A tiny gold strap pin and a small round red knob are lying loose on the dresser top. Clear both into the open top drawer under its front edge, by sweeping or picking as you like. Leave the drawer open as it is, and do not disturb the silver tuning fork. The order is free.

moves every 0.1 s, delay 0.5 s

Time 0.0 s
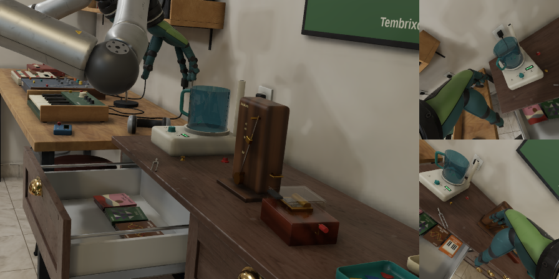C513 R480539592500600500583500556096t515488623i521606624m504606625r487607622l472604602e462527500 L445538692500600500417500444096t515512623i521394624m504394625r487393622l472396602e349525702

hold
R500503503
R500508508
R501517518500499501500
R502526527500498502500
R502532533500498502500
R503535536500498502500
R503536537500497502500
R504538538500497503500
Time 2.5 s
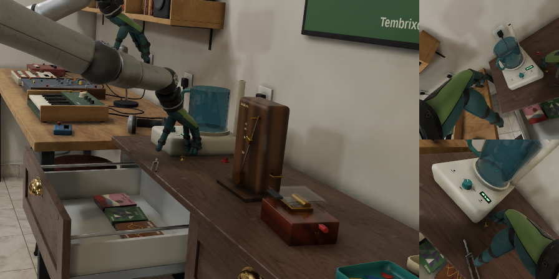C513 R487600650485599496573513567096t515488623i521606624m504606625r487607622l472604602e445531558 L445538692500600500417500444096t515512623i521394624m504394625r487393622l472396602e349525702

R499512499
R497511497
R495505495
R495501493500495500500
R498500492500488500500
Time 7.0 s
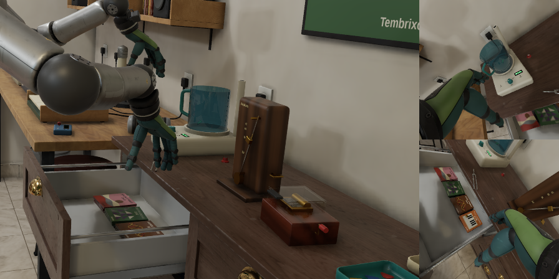C513 R474588564486599491554515583096t515488623i521606624m504606625r487607622l472604602e448528462 L462551679497600500416497446096t515512623i521394624m504394625r487393622l472396602e372540693

R508485468 L537528480500501502500
R505491480 L537529482500501501500
R502495491 L538531485500502501500
L538531489500502502500
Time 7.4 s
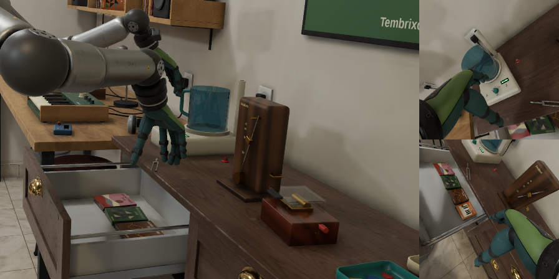C513 R479578543486599491554515583096t515488623i521606624m504606625r487607622l472604602e438519447 L478563668493600498414494449096t515512623i521394624m504394625r487393622l472396602e387546684

L537533493
R500501500 L538534497499501501500
L535533502499502501500
L532531506500502501500
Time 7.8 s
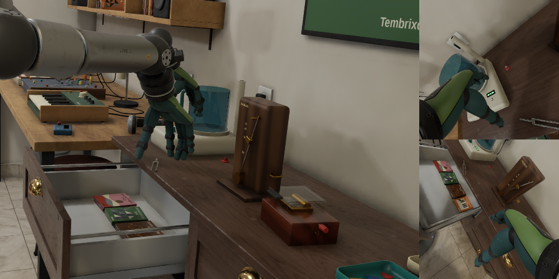C513 R483572530486599491554515583096t515488623i521606624m504606625r487607622l472604602e433515441 L494576660490599498413490451096t515512623i521394624m504394625r487393622l472396602e400549672

L523523506
L515514505500500500500
L507507504
hold
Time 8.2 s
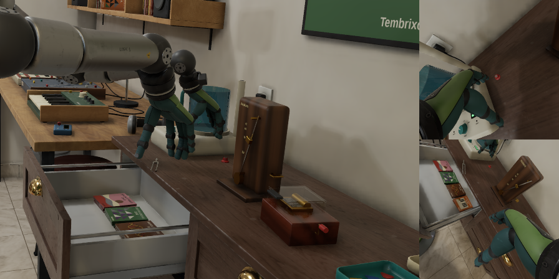C513 R483572530486599491554515583096t515488623i521606624m504606625r487607622l472604602e433515441 L511590657486599498412487454096t515512623i521394624m504394625r487393622l472396602e413547660

hold
hold
L500507499
L499512496
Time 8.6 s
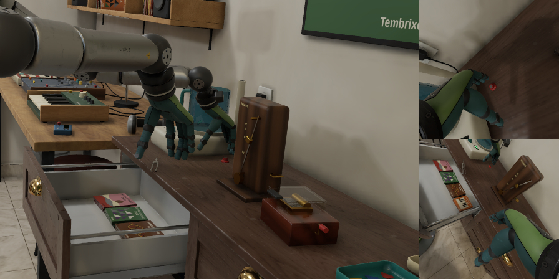C513 R483572530486599491554515583096t515488623i521606624m504606625r487607622l472604602e433515441 L519599659484599498412485455096t515512623i521394624m504394625r487393622l472396602e419544654

L494509494
L489503493500499500500
L487501490500493500500e490509508
L487500486500487500500
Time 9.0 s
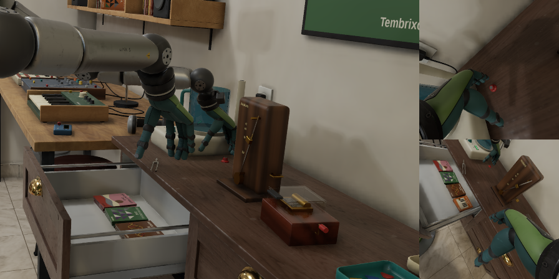C513 R483572530486599491554515583096t515488623i521606624m504606625r487607622l472604602e433515441 L520600659485599498412486455096t515512623i521394624m504394625r487393622l472396602e420544653

L487500484500483500500
L487500481500482500500
L487500478500482500500
L487500476500483500500
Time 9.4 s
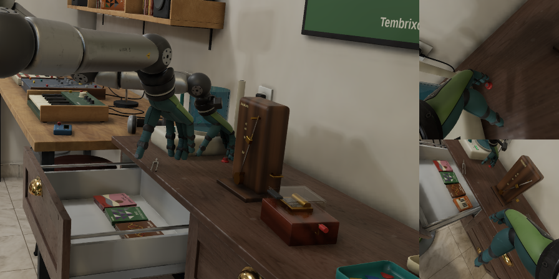C513 R483572530486599491554515583096t515488623i521606624m504606625r487607622l472604602e433515441 L517603657485599498412485454096t515512623i521394624m504394625r487393622l472396602e417547653

L486501472500483500500
L484500467500484500500
L483500464500487500500
L483500462500490501500
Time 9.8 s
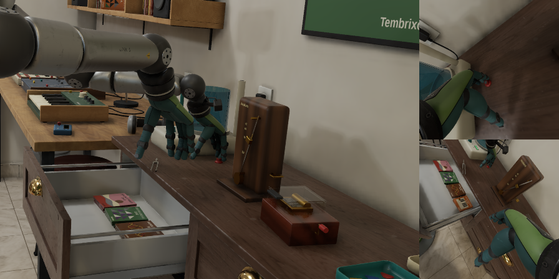C513 R483572530486599491554515583096t515488623i521606624m504606625r487607622l472604602e433515441 L511603649487599494427486433096t515512623i521394624m504394625r487393622l472396602e415552651

L482500461500494501500
L482500462
L480501463e494509490
L479500464500503500500
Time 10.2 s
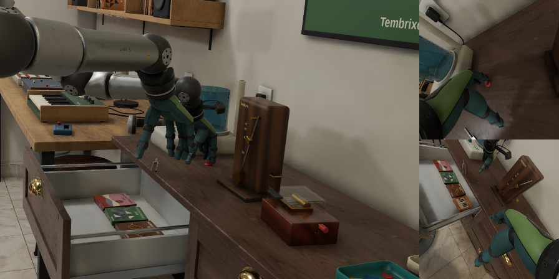C513 R483572530486599491554515583096t515488623i521606624m504606625r487607622l472604602e433515441 L506603637489599491444486418096t515512623i521394624m504394625r487393622l472396602e414555646

L478500464500507500500
L476500465500510501500
L473501467499513501500
L471501469499515500500
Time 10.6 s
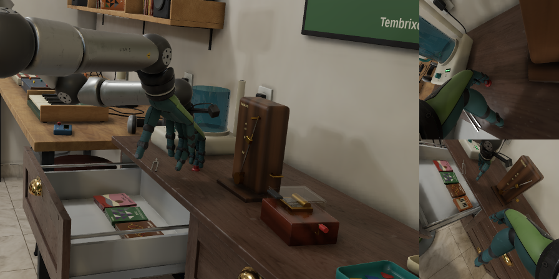C513 R483572530486599491554515583096t515488623i521606624m504606625r487607622l472604602e433515441 L497603619489599490453486413096t515512623i521394624m504394625r487393622l472396602e412561638

L471500473500514500500
L472500475500512501500e490507503
L476498478500507501500
L480495482
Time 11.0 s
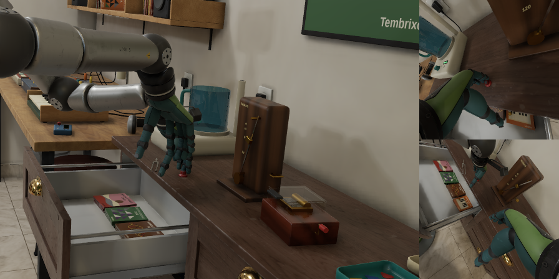C513 R483572530486599491554515583096t515488623i521606624m504606625r487607622l472604602e433515441 L487603603488599492443487419096t515512623i521394624m504394625r487393622l472396602e407566635

L486491485
L491490490
L495493495
L498498498500501500500
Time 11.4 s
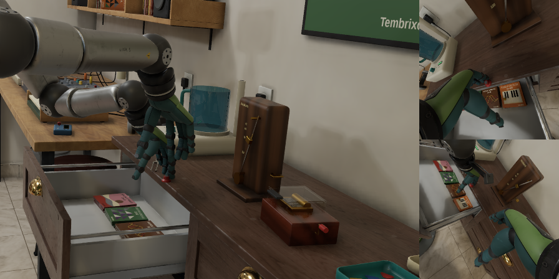C513 R483572530486599491554515583096t515488623i521606624m504606625r487607622l472604602e433515441 L475603591487599494429487431096t515512623i521394624m504394625r487393622l472396602e402569636

hold
hold
L499493504
L499484507
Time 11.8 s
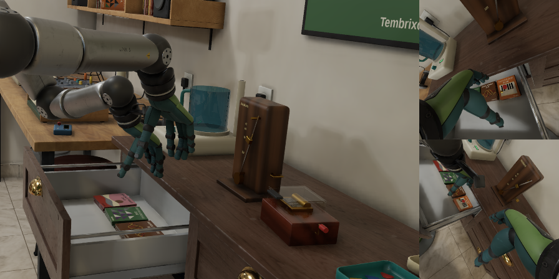C513 R483572530486599491554515583096t515488623i521606624m504606625r487607622l472604602e433515441 L470600586487599494428487432096t515512623i521394624m504394625r487393622l472396602e402570633

L498474511e515483521
L497467514e535456545
L497462519e541437554
L495457522500499501500e535433548
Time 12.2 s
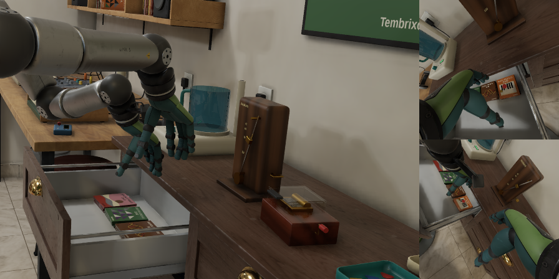C513 R483572530486599491554515583096t515488623i521606624m504606625r487607622l472604602e433515441 L469599585487599495428487432096t515512623i521394624m504394625r487393622l472396602e402570634

R500500500 L495462518e522446534
L497472513e512463521
L499485508e505480511
L500494503500500501500
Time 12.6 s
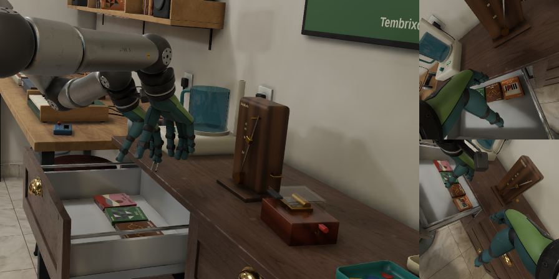C513 R483572530486599491554515583096t515488623i521606624m504606625r487607622l472604602e433515441 L468587590488599495427487432096t515512623i521394624m504394625r487393622l472396602e414554649

hold
hold
hold
hold
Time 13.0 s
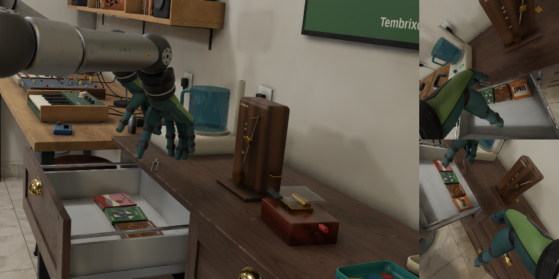C513 R483572530486599491554515583096t515488623i521606624m504606625r487607622l472604602e433515441 L466572597488599494428487432096t515512623i521394624m504394625r487393622l472396602e420537660

hold
hold
hold
hold
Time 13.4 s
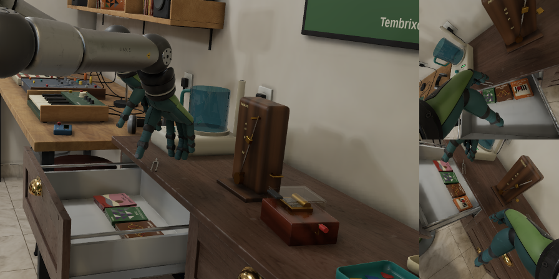C513 R483572530486599491554515583096t515488623i521606624m504606625r487607622l472604602e433515441 L466572597487599494428487432096t515512623i521394624m504394625r487393622l472396602e420537660

hold
hold
hold
hold
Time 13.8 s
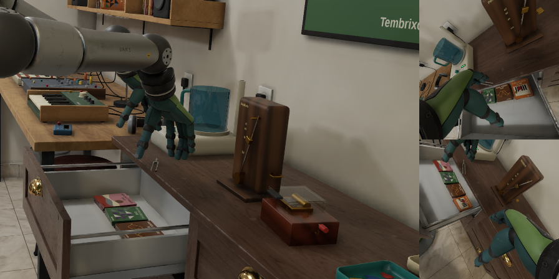C513 R483572530486599491554515583096t515488623i521606624m504606625r487607622l472604602e433515441 L466572597487599494428487432096t515512623i521394624m504394625r487393622l472396602e420537660

hold
hold
hold
hold
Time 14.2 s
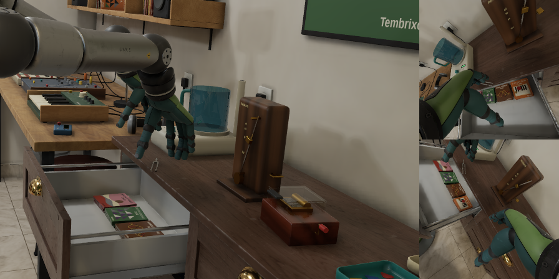C513 R483572530486599491554515583096t515488623i521606624m504606625r487607622l472604602e433515441 L466572597487599494428487432096t515512623i521394624m504394625r487393622l472396602e420537660

done
